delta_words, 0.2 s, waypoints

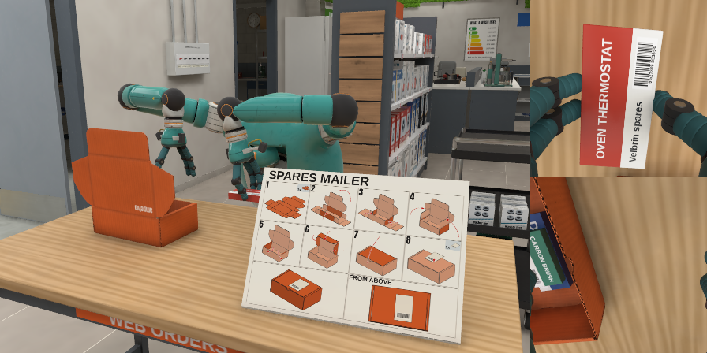R -295 357 1520, -4 100 -8, 61 8 79, 126, tips 0 -75 146, 12 74 147, -12 74 147. L -46 365 1319, 22 97 -11, -45 0 -89, 49, tips 0 33 145, 12 -33 146, -12 -34 146. Base. Camera 501, 0 24 97, 100 1 0

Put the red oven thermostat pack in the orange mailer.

R right 1 tipaway 0 close 1t500501500i500500500m500500500 L left 66 away 36 cw 2 close 15t500486497i500514497m500512498 B500500500
